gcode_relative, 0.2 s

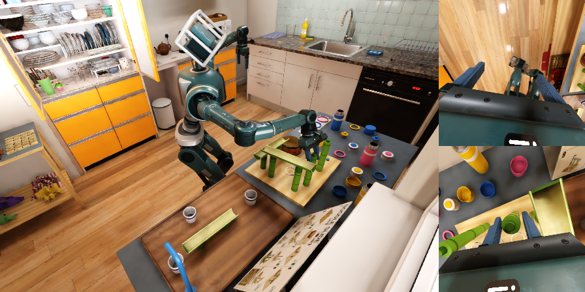R 542 -441 193, 21 -31 -93, -84 -55 -1, 43. L 302 359 388, 1 0 -100, 34 -94 1, 110. Base. Camera 131 -1189 896, -2 79 -62, 100 -3 -6

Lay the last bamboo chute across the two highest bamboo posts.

T1 G91 G1 X-1.1 Y0.0 Z28.4
